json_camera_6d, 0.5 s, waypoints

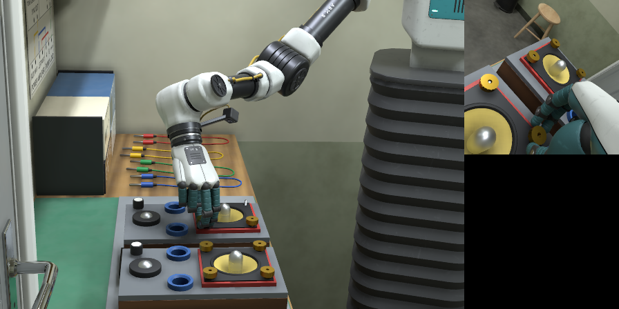R -55 118 1344, -4 94 34, 38 33 -86, 19, tips 15 30 124, 24 63 125, 6 63 125, -10 40 66, -21 39 59. Base. Camera 697, 4 -94 -34
{"arm": {"position": [-0.055, 0.118, 1.344], "rotation": [0.922, -0.095, 0.374, 0.384, 0.327, -0.863], "gripper": 0.019, "thumb": [0.015, 0.030, 0.124], "index": [0.024, 0.063, 0.125], "middle": [0.006, 0.063, 0.125], "ring": [-0.010, 0.040, 0.066], "little": [-0.021, 0.039, 0.059]}, "base": [0.000, 0.000, 0.000]}

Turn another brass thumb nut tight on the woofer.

{"arm": {"position": [-0.056, 0.117, 1.344], "rotation": [0.935, 0.158, -0.316, -0.351, 0.301, -0.887], "gripper": 0.000, "thumb": [0.017, 0.046, 0.119], "index": [0.023, 0.055, 0.123], "middle": [0.005, 0.055, 0.122], "ring": [-0.009, 0.040, 0.061], "little": [-0.021, 0.040, 0.055]}, "base": [0.000, 0.000, 0.000]}
